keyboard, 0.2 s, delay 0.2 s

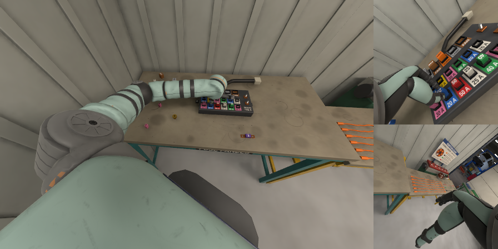R 583 199 -62, 0 100 0, 87 0 50, 81, tips 13 -10 103, 18 89 104, 3 90 105. L 121 500 484, 1 100 1, -7 1 -100, 3, tips 13 -27 105, 13 -47 106, 5 -38 53. Base. Camera 576, -2 83 55, 100 3 0

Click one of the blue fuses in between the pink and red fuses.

L> f4 x3
